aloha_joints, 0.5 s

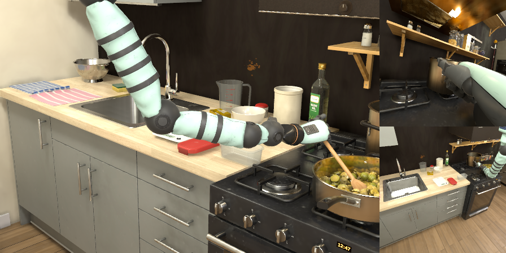R joints 11 19 66 -22 -6 27, 683 15 1039, 61 42 -67, 79 -23 57, 0, tips 65 95 79, 22 46 56, 5 45 54, -12 42 51, -28 43 52. Torso joints 549. Base. Camera -105 -1257 1530, 25 92 -30, 96 -27 0
[0.186, 0.331, 1.154, -0.381, -0.113, 0.463, 0.00, 0.065, 0.095, 0.079, 0.022, 0.046, 0.056, 0.005, 0.045, 0.054, -0.012, 0.042, 0.051, -0.028, 0.043, 0.052, 0.549, 0.000, 0.000, 0.000]

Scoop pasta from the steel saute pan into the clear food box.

[0.187, 0.336, 1.135, -0.378, -0.099, 0.435, 0.00, 0.065, 0.095, 0.079, 0.022, 0.047, 0.056, 0.005, 0.046, 0.054, -0.012, 0.044, 0.051, -0.028, 0.044, 0.053, 0.549, 0.000, 0.000, 0.000]
